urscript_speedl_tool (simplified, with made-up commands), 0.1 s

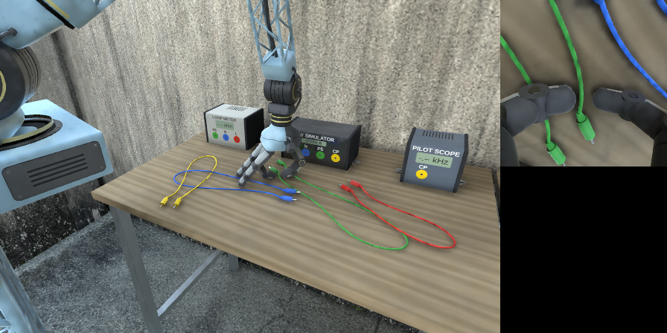R 64 486 854, -5 100 0, -98 -5 -18, 15, tips 0 -20 157, 30 122 160, 0 19 160, -30 120 162. Camera 489, -2 46 89, 100 5 0

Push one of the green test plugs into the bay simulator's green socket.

speedl(in_tool([0.000, 0.000, 0.000, 0.00, 0.00, 0.00]), a=5)
rq_move(221)
set_thumb([0.000, 0.000, 0.000])
set_index([0.000, 0.010, -0.002])
set_middle([0.000, 0.000, 0.000])
set_ring([0.000, 0.000, 0.000])
